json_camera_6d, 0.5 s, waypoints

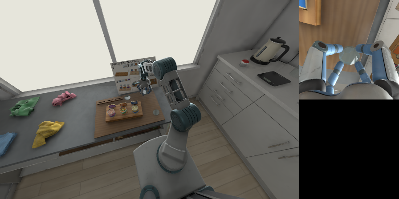R -47 -77 960, 0 61 79, 33 -75 58, 53, tips 0 -35 157, 36 0 157, 0 36 157, -35 0 157. Base. Camera 764, 0 -61 -79
{"arm": {"position": [-0.047, -0.077, 0.960], "rotation": [-0.944, -0.260, 0.204, 0.331, -0.745, 0.579], "gripper": 0.053, "thumb": [0.000, -0.035, 0.157], "index": [0.036, 0.000, 0.157], "middle": [0.000, 0.036, 0.157], "ring": [-0.035, 0.000, 0.157]}, "base": [0.000, 0.000, 0.000]}

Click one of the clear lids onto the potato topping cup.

{"arm": {"position": [-0.103, 0.009, 0.808], "rotation": [-0.865, -0.396, 0.309, 0.502, -0.681, 0.533], "gripper": 0.038, "thumb": [0.000, -0.029, 0.155], "index": [0.024, 0.000, 0.153], "middle": [0.000, 0.027, 0.154], "ring": [-0.024, 0.000, 0.154]}, "base": [0.000, 0.000, 0.000]}
